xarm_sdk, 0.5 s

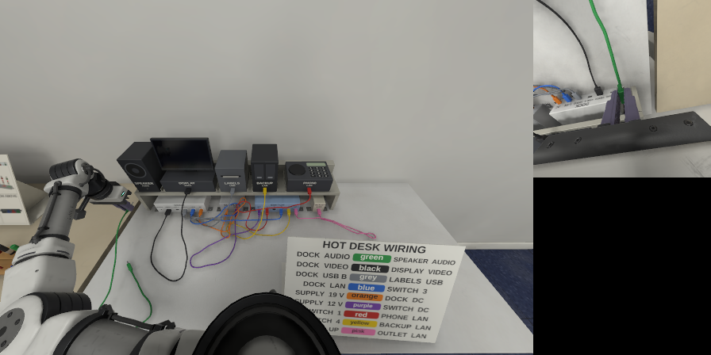R 664 521 135, 22 -1 -97, 1 100 -1, 9. Base. Head 0 43. Camera 253 0 671, 73 0 -68, 0 -100 0
arm.set_servo_cartesian([663.7, 520.5, 134.8, -179.5, 12.9, 179.4])
arm.set_gripper_position(70)
base.move(0.0, 0.0, 0.0)
head.move(-0.1, 43.0)

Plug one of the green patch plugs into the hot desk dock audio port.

arm.set_servo_cartesian([696.4, 560.9, 60.5, -179.9, 13.1, 171.9])
arm.set_gripper_position(0)
